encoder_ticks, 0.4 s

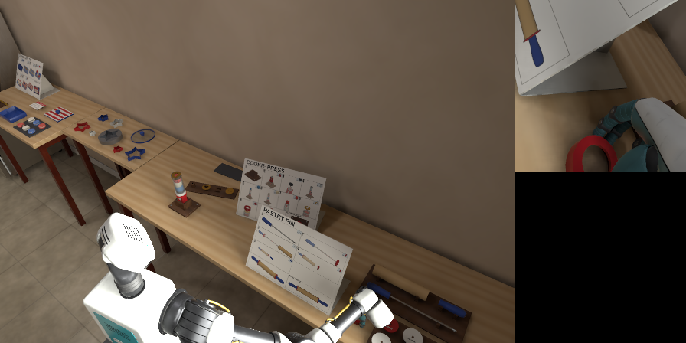R joints 25 48 57 74 -71 -62, 461 -554 16, 0 -1 -100, 85 53 0, 56, tips 15 9 125, 23 80 126, 6 80 126, -10 40 66, -22 39 59. Torso joints 441. Base. Camera -330 -598 1380, 67 38 -64, 44 -89 -6
2333,2591,2691,2885,1242,1347,56,15,9,125,23,80,126,6,80,126,-10,40,66,-22,39,59,441,0,0,2048

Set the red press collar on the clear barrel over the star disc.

2330,2594,2698,2887,1241,1353,37,18,51,114,22,60,122,6,60,119,-10,40,63,-21,39,57,441,0,0,2048
